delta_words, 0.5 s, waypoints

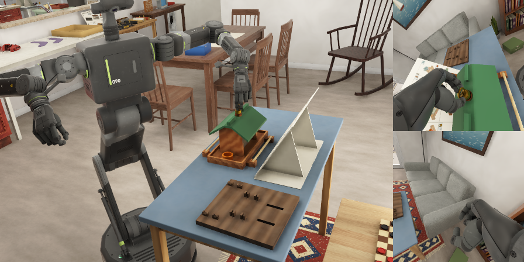R -454 520 1029, 41 91 -1, 15 -8 -98, 11, tips 18 29 107, 18 65 108, 7 44 74, -10 40 66, -21 39 60. L 142 641 1522, 0 100 1, 5 -1 100, 18, tips 15 -30 124, 24 -64 126, 6 -62 125, -10 -40 66, -21 -40 60. Base. Camera 860, -3 44 90, 100 8 0

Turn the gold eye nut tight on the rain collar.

R right 1 open 1t500500500i500500501m500500500r500500500l500500500 L left 2 near 4 cw 60 close 5t499498500i500505498m500500500r500500500l500500500 B500500500
